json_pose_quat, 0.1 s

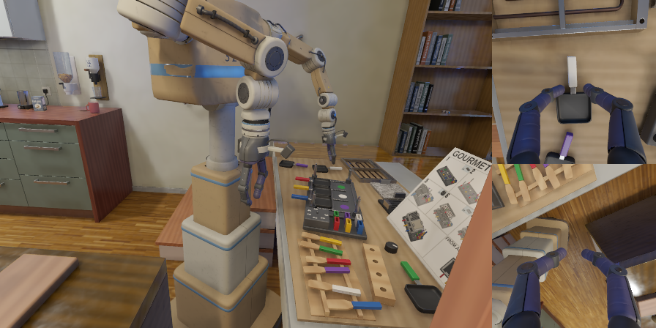R 329 -294 228, 0 0 -100, 7 -100 0, 23, tips 0 -20 146, 0 20 146. L 288 550 69, 21 12 -97, 51 -86 0, 29, tips 0 23 146, 0 -22 147. Base. Camera 611 -760 515, -51 78 -35, 83 55 3
{"right": {"position": [0.329, -0.294, 0.228], "rotation": [0.001, 0.999, 0.035, 0.000], "gripper": 0.023, "thumb": [0.000, -0.020, 0.146], "index": [0.000, 0.020, 0.146]}, "left": {"position": [0.288, 0.550, 0.069], "rotation": [0.030, -0.958, -0.260, -0.118], "gripper": 0.029, "thumb": [0.000, 0.023, 0.146], "index": [0.000, -0.022, 0.147]}, "base": [0.000, 0.000, 0.000]}

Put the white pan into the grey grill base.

{"right": {"thumb": [0.000, -0.019, 0.145]}, "left": {"position": [0.288, 0.550, 0.049], "index": [0.000, -0.023, 0.147]}}
